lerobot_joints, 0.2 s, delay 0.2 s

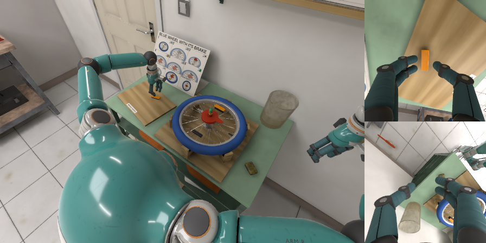R joints 113 85 -66 81 -76 112 65, 497 -398 305, 0 0 -100, -77 63 0, 40, tips 0 -29 146, 12 28 147, -12 28 147. L joints 81 90 -67 92 -83 80 -140, 495 443 69, 1 -1 -100, -95 -31 -1, 31, tips 0 24 145, 12 -23 146, -12 -24 147. Torso joints 432. Base. Camera -11 -248 820, 46 42 -78, 68 -74 0
{"right_j1.pos": 113.2, "right_j2.pos": 85.4, "right_j3.pos": -66.0, "right_j4.pos": 81.4, "right_j5.pos": -76.2, "right_j6.pos": 112.0, "right_j7.pos": 65.0, "right_grip.pos": 32, "right_thumb_x.pos": 0.0, "right_thumb_y.pos": -29.1, "right_thumb_z.pos": 145.7, "right_index_x.pos": 11.5, "right_index_y.pos": 28.0, "right_index_z.pos": 146.5, "right_middle_x.pos": -11.5, "right_middle_y.pos": 27.9, "right_middle_z.pos": 146.9, "left_j1.pos": 81.0, "left_j2.pos": 89.7, "left_j3.pos": -66.5, "left_j4.pos": 91.6, "left_j5.pos": -82.9, "left_j6.pos": 79.9, "left_j7.pos": -140.4, "left_grip.pos": 24, "left_thumb_x.pos": 0.0, "left_thumb_y.pos": 24.4, "left_thumb_z.pos": 145.3, "left_index_x.pos": 11.5, "left_index_y.pos": -23.1, "left_index_z.pos": 146.4, "left_middle_x.pos": -11.5, "left_middle_y.pos": -23.7, "left_middle_z.pos": 146.8, "t1.pos": 432.0, "forward.pos": 0.0, "left.pos": 0.0, "turn_left.pos": 0.0}

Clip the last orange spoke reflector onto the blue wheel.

{"right_j1.pos": 113.2, "right_j2.pos": 85.4, "right_j3.pos": -66.0, "right_j4.pos": 81.5, "right_j5.pos": -76.2, "right_j6.pos": 112.0, "right_j7.pos": 65.0, "right_grip.pos": 32, "right_thumb_x.pos": 0.0, "right_thumb_y.pos": -29.2, "right_thumb_z.pos": 145.7, "right_index_x.pos": 11.5, "right_index_y.pos": 28.9, "right_index_z.pos": 146.8, "right_middle_x.pos": -11.5, "right_middle_y.pos": 28.5, "right_middle_z.pos": 146.8, "left_j1.pos": 79.5, "left_j2.pos": 90.6, "left_j3.pos": -66.7, "left_j4.pos": 91.1, "left_j5.pos": -82.7, "left_j6.pos": 78.6, "left_j7.pos": -142.1, "left_grip.pos": 24, "left_thumb_x.pos": 0.0, "left_thumb_y.pos": 24.5, "left_thumb_z.pos": 145.3, "left_index_x.pos": 11.5, "left_index_y.pos": -23.3, "left_index_z.pos": 146.4, "left_middle_x.pos": -11.5, "left_middle_y.pos": -23.8, "left_middle_z.pos": 146.8, "t1.pos": 432.0, "forward.pos": 0.1, "left.pos": 0.0, "turn_left.pos": 0.0}
